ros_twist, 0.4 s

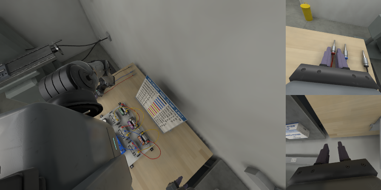R 299 -276 216, 68 1 -73, -18 97 -16, 31. L -138 540 20, -79 -20 -57, -24 97 0, 19. Base. Head 68 69. Camera 181 52 965, 14 34 -93, 93 -37 0

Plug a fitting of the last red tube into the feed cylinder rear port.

right_twist: {linear: {x: 0.000, y: 0.000, z: 0.000}, angular: {x: 0.00, y: 0.00, z: 0.00}}
right_gripper: {position: 0.031}
left_twist: {linear: {x: 0.000, y: 0.000, z: 0.000}, angular: {x: 0.00, y: 0.00, z: 0.00}}
left_gripper: {position: 0.000}
cmd_vel: {linear: {x: 0.000, y: 0.000}, angular: {z: 0.000}}
head: {pan: 0.00, tilt: 0.00}
